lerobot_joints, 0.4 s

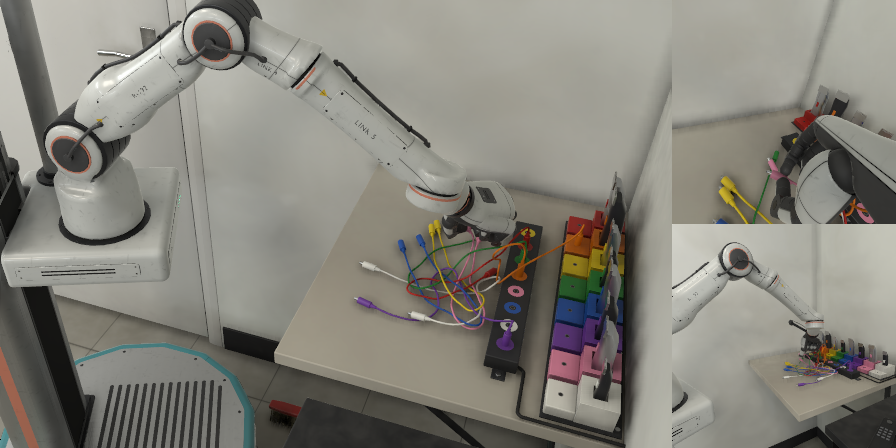R joints 18 43 85 -102 -49 121, 769 -37 61, -2 39 -92, 97 25 9, 0, tips 24 52 155, 26 78 157, 10 64 89, -15 61 80, -31 59 72. Torso joints 525. Base. Camera 392 -1119 919, 8 79 -61, 100 -9 2
{"j1.pos": 17.7, "j2.pos": 43.1, "j3.pos": 85.1, "j4.pos": -102.4, "j5.pos": -49.3, "j6.pos": 120.6, "grip.pos": 0, "thumb_x.pos": 23.9, "thumb_y.pos": 51.7, "thumb_z.pos": 154.5, "index_x.pos": 26.0, "index_y.pos": 77.7, "index_z.pos": 157.0, "middle_x.pos": 9.6, "middle_y.pos": 64.2, "middle_z.pos": 89.2, "ring_x.pos": -14.6, "ring_y.pos": 60.8, "ring_z.pos": 79.6, "little_x.pos": -31.4, "little_y.pos": 59.4, "little_z.pos": 72.5, "t1.pos": 524.7, "forward.pos": 0.0, "left.pos": 0.0, "turn_left.pos": 0.0}

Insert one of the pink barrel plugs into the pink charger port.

{"j1.pos": 14.3, "j2.pos": 34.9, "j3.pos": 90.2, "j4.pos": -107.4, "j5.pos": -37.8, "j6.pos": 107.4, "grip.pos": 0, "thumb_x.pos": 25.9, "thumb_y.pos": 65.7, "thumb_z.pos": 147.6, "index_x.pos": 29.0, "index_y.pos": 64.2, "index_z.pos": 149.5, "middle_x.pos": 9.5, "middle_y.pos": 64.2, "middle_z.pos": 89.1, "ring_x.pos": -14.5, "ring_y.pos": 60.9, "ring_z.pos": 79.4, "little_x.pos": -30.4, "little_y.pos": 58.8, "little_z.pos": 73.0, "t1.pos": 524.7, "forward.pos": 0.0, "left.pos": 0.0, "turn_left.pos": 0.0}
